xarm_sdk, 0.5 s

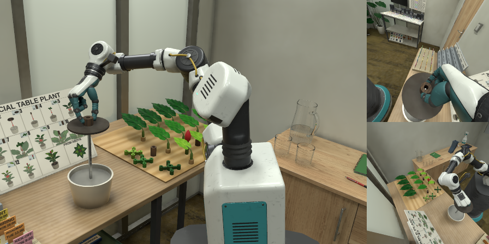R 490 -359 308, -26 28 -93, 74 68 0, 13, tips 15 27 124, 15 65 126, 7 45 63, -10 43 56, -22 42 51. Base. Camera 146 793 823, 3 -92 -40, -100 -6 6
arm.set_servo_cartesian([489.9, -358.7, 307.8, 179.9, -22.3, 132.7])
arm.set_gripper_position(117)
arm.move_thumb(14.7, 26.6, 124.1)
arm.move_index(14.9, 64.9, 125.6)
arm.move_middle(6.6, 44.6, 62.9)
arm.move_ring(-10.0, 42.9, 55.9)
arm.move_little(-21.7, 41.6, 51.2)
base.move(0.0, 0.0, 0.0)

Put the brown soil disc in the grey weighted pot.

arm.set_servo_cartesian([489.4, -359.2, 278.5, 179.9, -22.3, 132.7])
arm.set_gripper_position(0)
arm.move_thumb(17.4, 50.4, 116.2)
arm.move_index(18.8, 40.8, 116.5)
arm.move_middle(6.6, 44.7, 62.8)
arm.move_ring(-10.2, 43.2, 55.7)
arm.move_little(-20.9, 40.7, 51.8)
base.move(0.0, -0.2, 0.0)
